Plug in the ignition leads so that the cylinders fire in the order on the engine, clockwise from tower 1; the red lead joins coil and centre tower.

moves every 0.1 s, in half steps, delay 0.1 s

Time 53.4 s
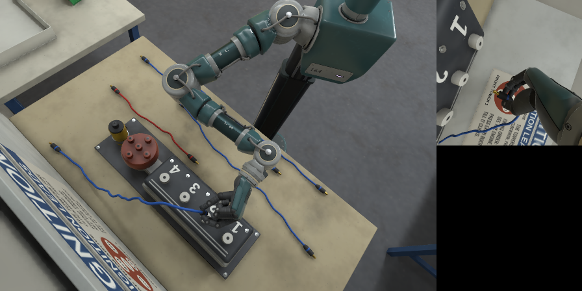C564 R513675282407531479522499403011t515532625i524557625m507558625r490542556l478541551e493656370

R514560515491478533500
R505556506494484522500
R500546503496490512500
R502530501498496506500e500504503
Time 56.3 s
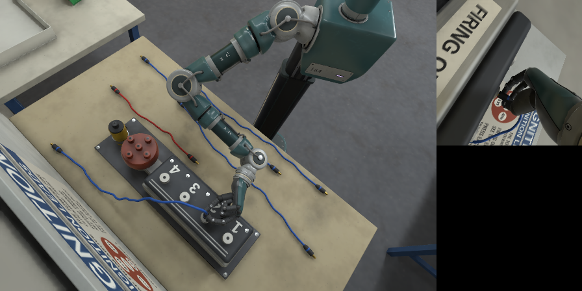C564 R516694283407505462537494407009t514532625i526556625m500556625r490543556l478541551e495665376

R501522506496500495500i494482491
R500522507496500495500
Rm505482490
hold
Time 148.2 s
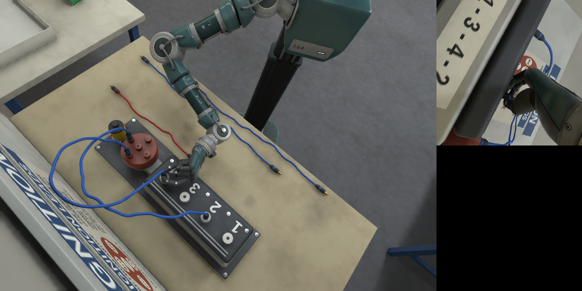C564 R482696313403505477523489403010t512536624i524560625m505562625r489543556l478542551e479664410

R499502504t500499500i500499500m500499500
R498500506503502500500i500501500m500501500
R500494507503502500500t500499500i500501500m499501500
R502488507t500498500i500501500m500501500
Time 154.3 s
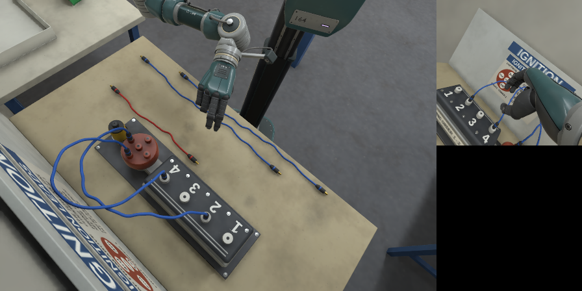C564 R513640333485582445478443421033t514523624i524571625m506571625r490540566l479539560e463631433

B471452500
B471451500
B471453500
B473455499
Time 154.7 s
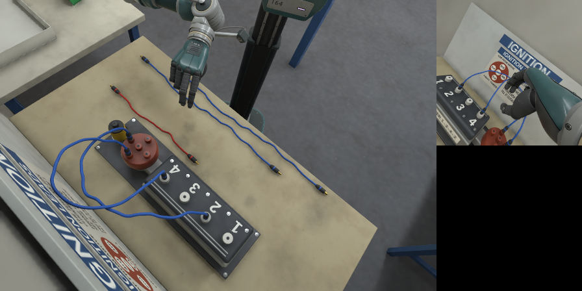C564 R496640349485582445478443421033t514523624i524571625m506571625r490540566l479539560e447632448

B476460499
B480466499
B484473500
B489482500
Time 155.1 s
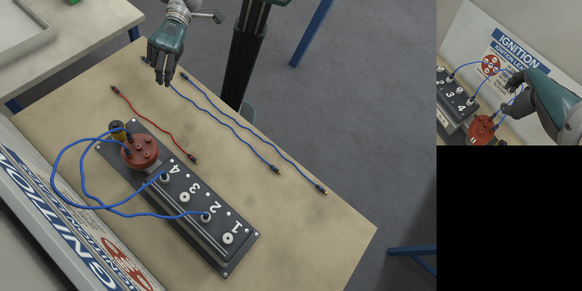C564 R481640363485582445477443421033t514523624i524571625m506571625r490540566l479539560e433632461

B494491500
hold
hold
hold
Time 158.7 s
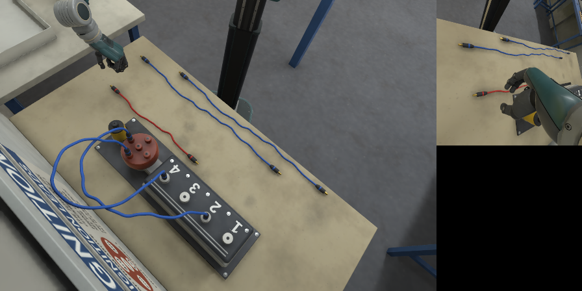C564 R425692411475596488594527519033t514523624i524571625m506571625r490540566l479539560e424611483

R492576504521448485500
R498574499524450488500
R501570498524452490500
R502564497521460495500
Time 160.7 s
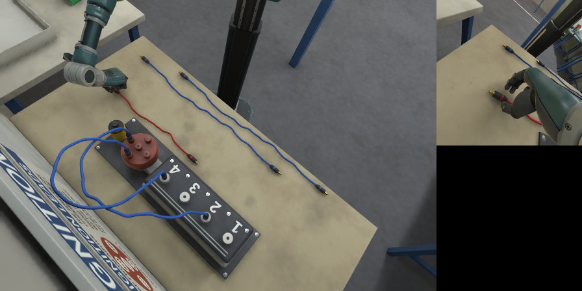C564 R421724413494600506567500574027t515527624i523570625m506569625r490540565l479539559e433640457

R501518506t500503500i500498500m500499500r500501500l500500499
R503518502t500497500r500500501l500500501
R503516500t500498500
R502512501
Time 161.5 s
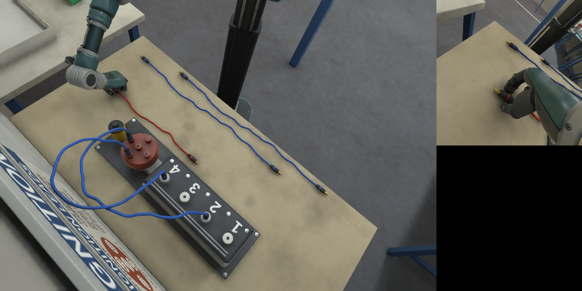C564 R420729414493600506567500574027t515525624i524568626m507568624r490540566l478539560e435643456

R502502501t500504500i500494500m500497501
Rt500505500
Rt500504500i500494500m500496501
Rt500504500i500494500m500496501
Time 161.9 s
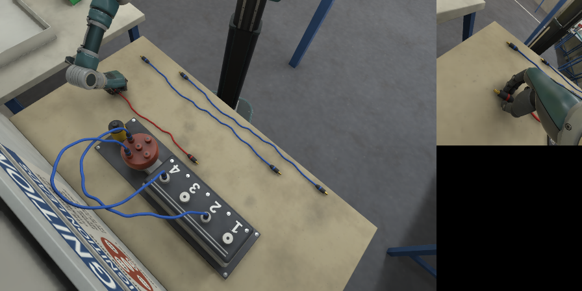C564 R420729414494600506567500575020t515529624i524562626m507565625r490540566l478539560e435643456

Rt500504500i500494500m500496501
Rt500499500i500499499m500496500
Rm500496500
Rm500496500
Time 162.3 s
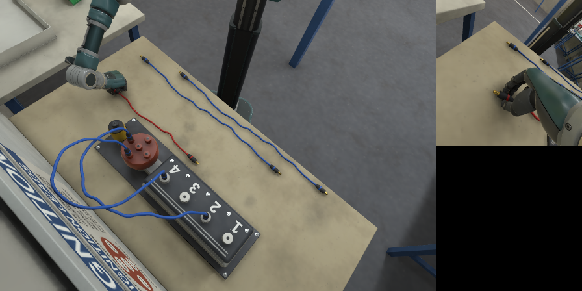C564 R420729414494600506567500575015t515530625i524559626m507561625r490540566l478539560e435643456

Rt500502500m500501501
Rt501513497i499494499m499498499r500500498l501500498
Rt502523493i498489497m499493497r500500497l501500497
Rt503529489i497486495m499489495r500500497
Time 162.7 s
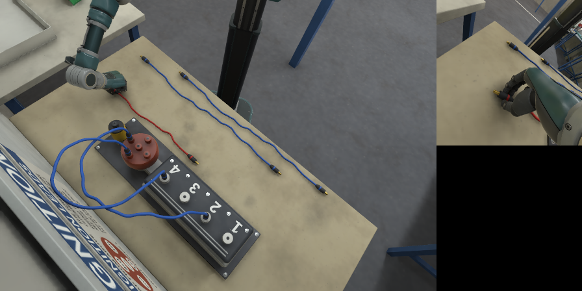C564 R420729414494600506567500575013t515531624i524559625m506560624r490540565l479539559e435643456

Rt503527489r500500497l501500497
Rt503527489i497485494m499487495r500500497
Rr500500497l501500498
Rm500488495r500500497l500500498
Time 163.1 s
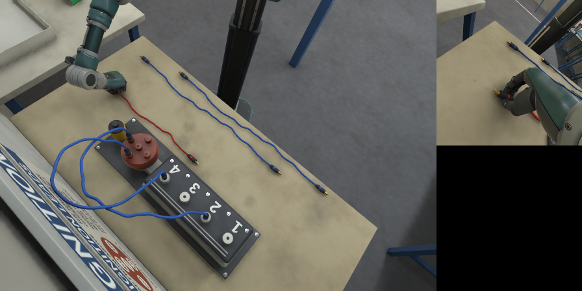C564 R420729414493600506567500575011t515533624i523558625m505559624r490540561l479539556e435643456

hold
Rr500501497l500500498
hold
hold
R503488502496500505500t502527489r499501499l500501499
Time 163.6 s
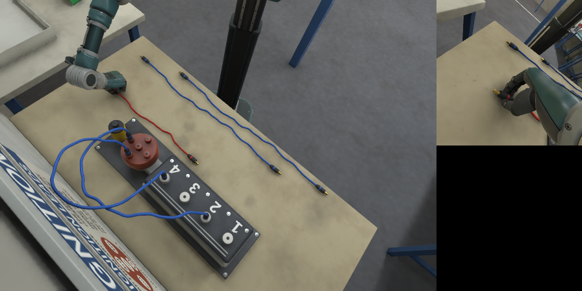C564 R420729414493600506567500574011t515533624i523558625m506558624r490540558l479539553e435643456

R504472505491500509500
R502462507481500516500
R506460509475500521500r500501499l500501499
R507458508467498528500
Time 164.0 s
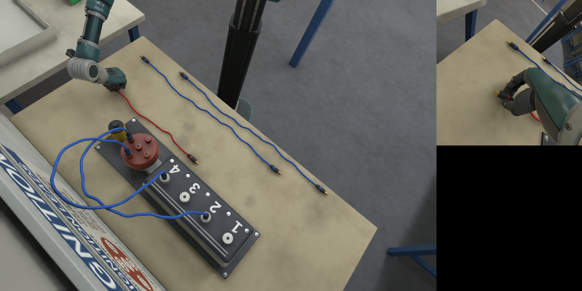C564 R420724414485599497566512574011t515533624i523558625m507559625r490541557l478540552e432639462

R507456508459498532500
R509456509454496533500r500502499l500501499
R509456509453494530500
R508454506452494529500
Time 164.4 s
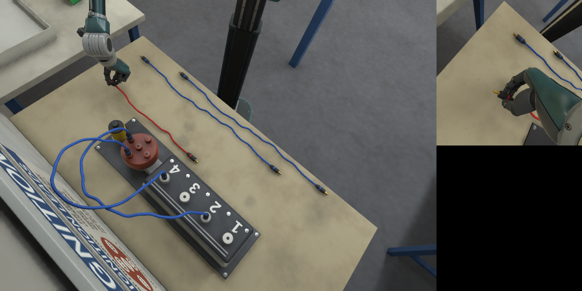C564 R420715415464588469558547567011t515533624i523558625m507559625r490543556l478542551e426623478

R506452505451494526500
R508452499449492522500
R510454493449492519500
R513456485448492517500
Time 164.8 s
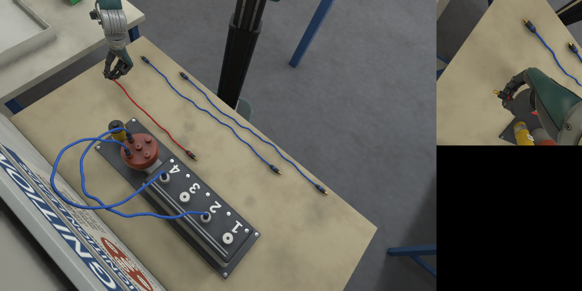C564 R421705413452564440543577548011t514533624i523558625m507559625r490543556l478542551e425604487

R517460480451492513500
R518466476454494509500
R517470473455494504500
R517472470456494503500
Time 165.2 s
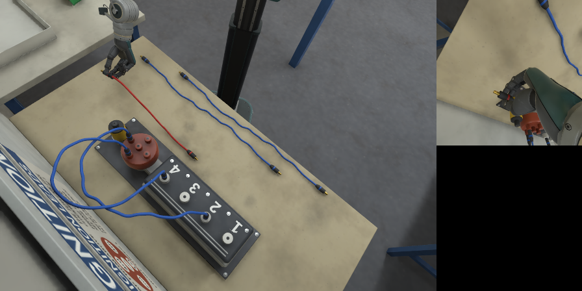C564 R424697408451537421535591521011t514533624i523558625m507559625r490543556l478542551e426595490

R518476466454496501500
R522478459452498497500
R524478453450498493500
R526478447448500489500
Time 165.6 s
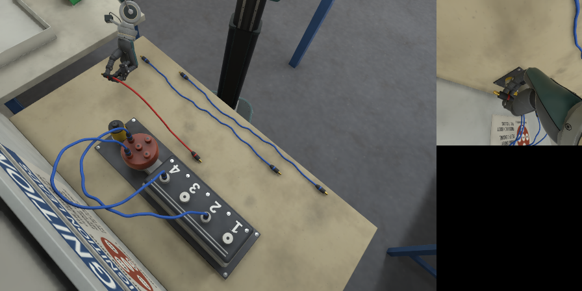C564 R427691401453510412535593492011t514533624i523557625m507559625r490543556l478542551e426598492

R530478442445502484500
R532480439445504480500
R534480440449506475500
R534480440452508470500
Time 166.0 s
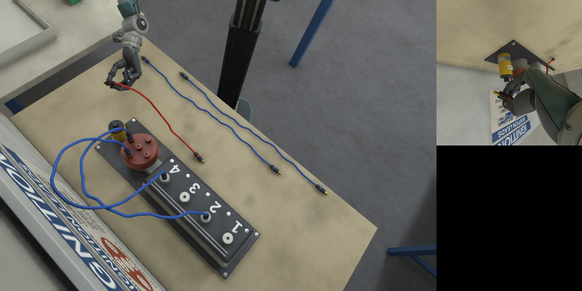C564 R432686389451483415545579458011t513533624i523557625m507559625r490543556l478542551e425609487

R532480442456512465500t505527489m499487494e503558452
R532478442460516463500
R534476440465518460500
R532480442471522459500
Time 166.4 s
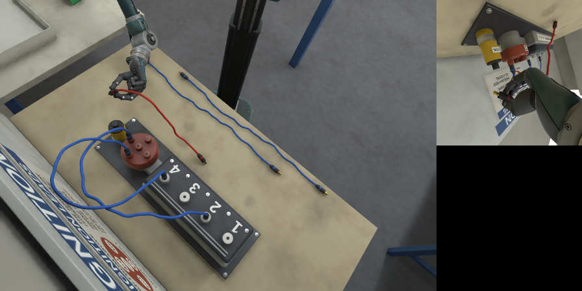C564 R438682377438473427556550434011t514533624i523557625m507559625r490543556l478542551e425621478

R527482443475524457500
R522488442479526455500
R509502450484526454500
R497516460489526457500
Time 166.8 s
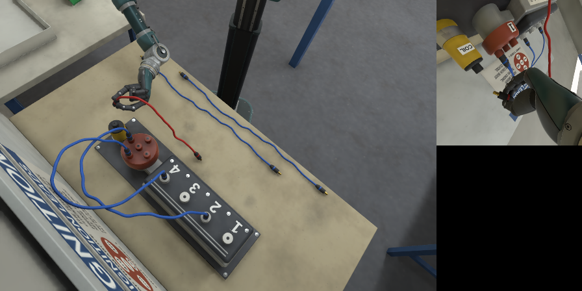C564 R442679365419484443554520418011t514533624i523557625m507559625r490543556l478542551e428632468

R486524475493524462500
R485526484496522468500
R484522491498516476500
R488518493497512483500e505506486
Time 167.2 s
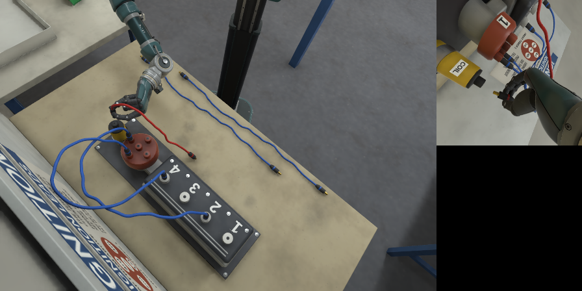C564 R438685361409504458542503409011t514533624i523557625m507559625r490543556l478542551e432638462

R492512497
R498504499500502497500t506527489
hold
hold
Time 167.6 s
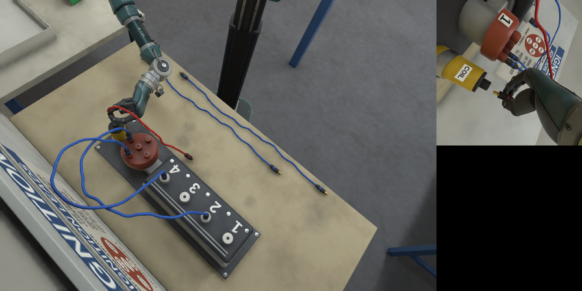C564 R436688360408509461539500408011t514532624i523557625m507559625r490543556l478542551e432639460

hold
hold
hold
hold
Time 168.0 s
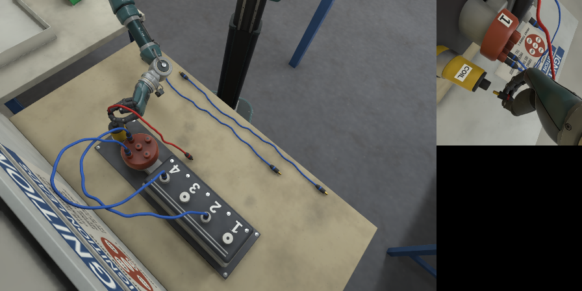C564 R436688360408509461539500408011t515532624i523557625m507559625r490543556l478542551e432639460

hold
hold
hold
hold
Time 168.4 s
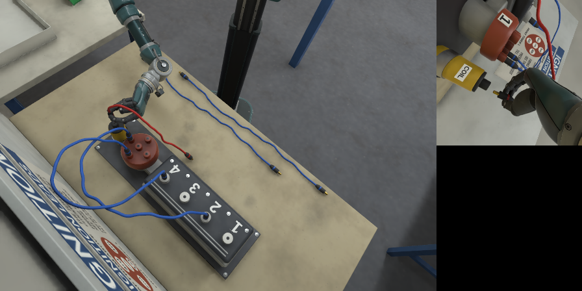C564 R436688360408508461539500408011t515532624i523557625m507559625r490543556l478542551e432639460

hold
hold
hold
hold
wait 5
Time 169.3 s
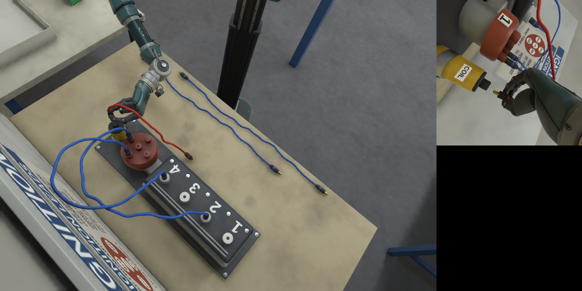C564 R436688360408508461539500408011t515532624i523557625m507559625r490543556l478542551e432639460

hold
hold
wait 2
R503504500496500495500
R503510500491500491500
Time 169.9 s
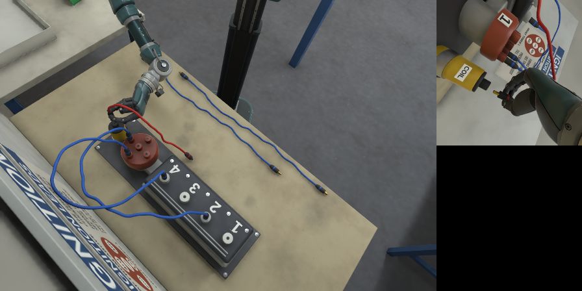C564 R436688360408509461539500408011t515532624i523557625m507559625r490543556l478542551e432639460

R504512498490500493500
R503508500492500494500
R503504500495500496500
hold
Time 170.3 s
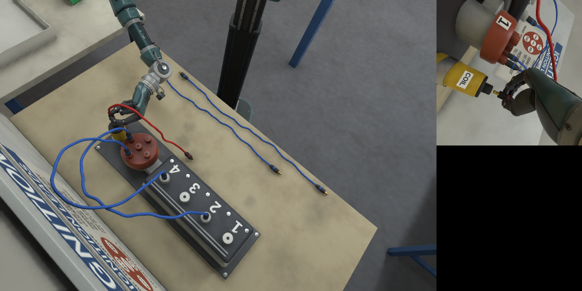C564 R437690359409511461539493408011t515532624i523557625m507559625r490543556l478542551e433641460

hold
hold
hold
hold
hold
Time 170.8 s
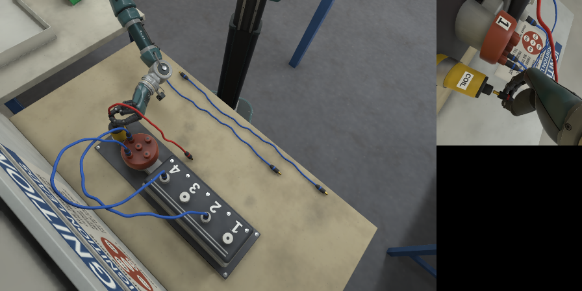C564 R437690359409511461539492408011t515532624i523558625m507559625r490543556l478542551e433641459

hold
hold
hold
hold
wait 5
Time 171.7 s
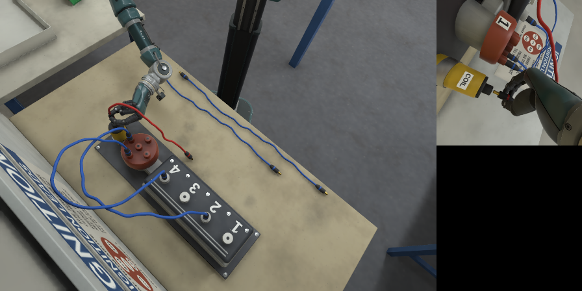C564 R437690359409511461539492408011t515532624i523558625m507559625r490543556l478542551e433641459

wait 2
R502504501
R500508503502500501500
R500510503
R502508501502500501500
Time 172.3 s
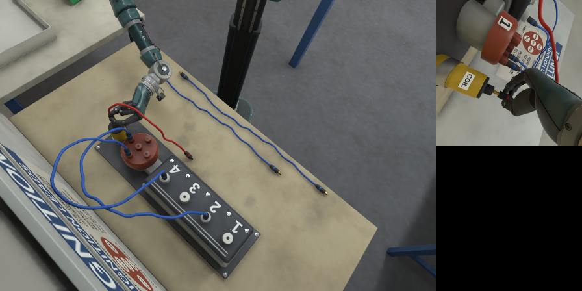C564 R436691359409511461539493408011t515532624i523558625m507558625r490543556l478542551e434642459

R504506501
hold
hold
hold
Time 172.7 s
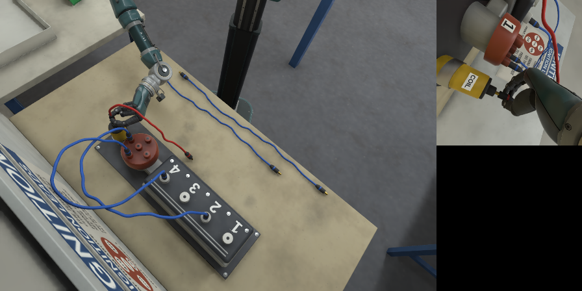C564 R436692359409511461539494408011t515532624i523558625m507558625r490543556l478542551e434642459

hold
hold
R500506503500500497500t505533485i498484493m498485492
R502516504498500496500t506534484i497483492m498484491
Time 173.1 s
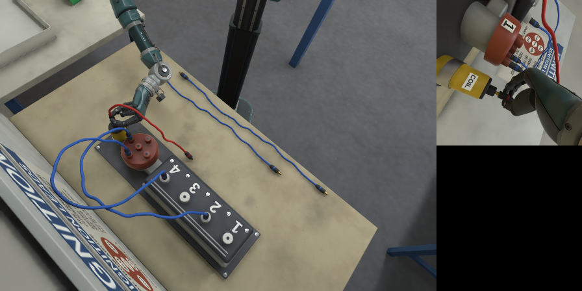C564 R436692359409511461539494408011t515532624i523558625m507558625r490543556l478542551e434642459

R502520504496500495500i497483493m499484492
R501520506496500495500m501486493
R502520507496500495500
R502524507498500496500m500484492
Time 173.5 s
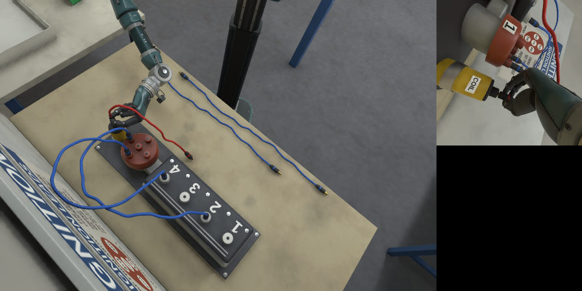C564 R436694359409512460538490408010t513533624i524557625m506559624r490543556l478542551e435644459

R502522507499500494500
Rm498482491
hold
R502516507t510533485m496481490
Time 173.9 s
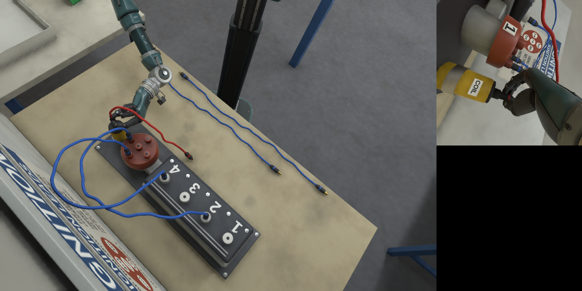C564 R436695359409513460538487409010t512533624i525557625m509559625r490543556l478542551e435645459

hold
R502514507t511533484m498482490
Rt515534484m505486493
hold
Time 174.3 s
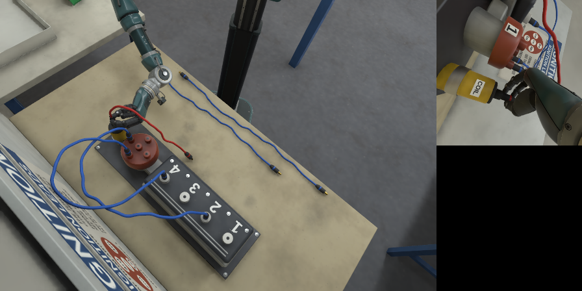C564 R436696359409513460538487409010t509533624i525557625m500559624r490543556l478542551e435645459

R502510507i495483492m502484492
R503500502500500500500t507517494i497491496m499491496
R504500505503500500500t499500500i501499500m498499500
R502498507t500499500i502500500m499500500
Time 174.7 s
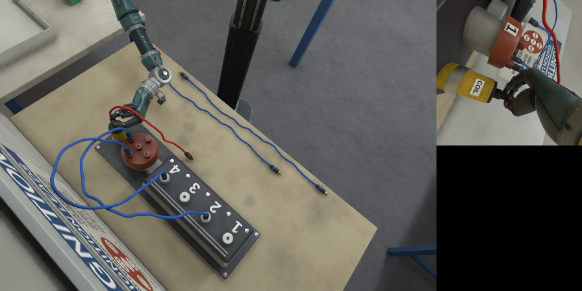C564 R436696359409513460538487409010t510534624i523558625m505560625r490543556l478542551e435645459

R502494507t500498500i501501500m499501500
R504490505i500501499m499501499
R507488508t500497500i500501499m499502499
R517488510t502494500i500507499m501506499r500498504l501498503
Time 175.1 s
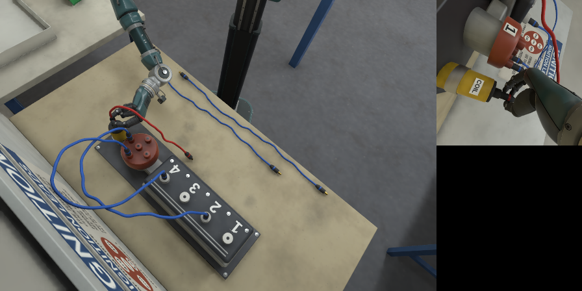C564 R436696360409514460538488408016t510531624i525561626m503563626r490543556l478542551e435644460

R529488514t503495501i499508500m501507500l500499503
R547484520t504497500i498505500m502504500r500498507l501498506
R568482529501504498500m502500500l500499504
R589480538503508492500t502500500m502498500
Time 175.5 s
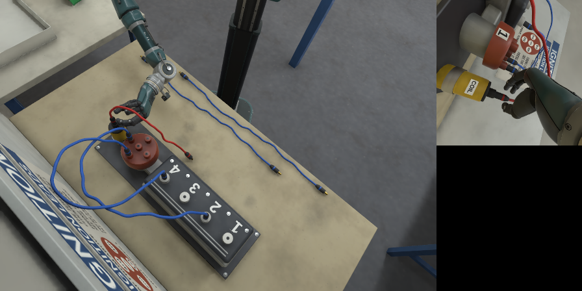C564 R442693362409514460538488408028t513526624i524568625m504569625r490541560l478540554e435644461

R609478545504512488500r500500502l500500502e523534485
R620480546506516485500t501499500m501500500r500500502e537548473
R628484541506518485500t501499500r500500502l501500502e552562463
R628490524507518483500i500501500m500501500e571572450
